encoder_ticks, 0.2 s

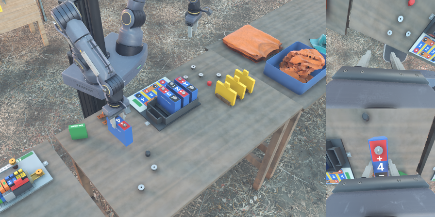R joints 18 14 -9 113 -22 47 5, 360 -388 148, 0 -1 -100, -29 -96 1, 40. L joints -7 7 -21 111 -20 59 -4, 372 330 217, 0 1 -100, 0 -100 -1, 58. Torso joints 584. Base. Camera 994 -1105 1213, -34 60 -72, 87 49 0
2249,2202,1944,3329,1793,2581,2106,40,1963,2131,1805,3310,1820,2718,2005,58,584,0,0,2048

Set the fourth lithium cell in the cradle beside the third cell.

2161,2204,1971,3347,1775,2603,2237,0,1964,2132,1805,3310,1820,2717,2004,58,584,0,0,2048
